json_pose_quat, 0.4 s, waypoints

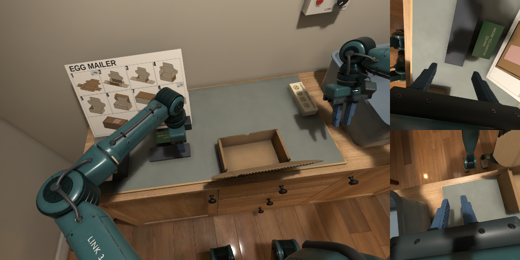R 473 -269 169, -50 -2 -86, -5 100 0, 24. L 515 239 111, 1 -1 -100, 100 3 1, 72. Base. Camera 163 174 718, 53 2 -85, -10 -99 -8
{"right": {"position": [0.473, -0.269, 0.169], "rotation": [0.260, 0.022, -0.965, 0.006], "gripper": 0.024}, "left": {"position": [0.515, 0.239, 0.111], "rotation": [0.008, 0.698, 0.716, 0.002], "gripper": 0.072}, "base": [0.000, 0.000, 0.000]}

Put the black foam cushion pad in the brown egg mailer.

{"left": {"position": [0.519, 0.240, 0.027], "rotation": [0.007, 0.701, 0.713, 0.001], "gripper": 0.082}}
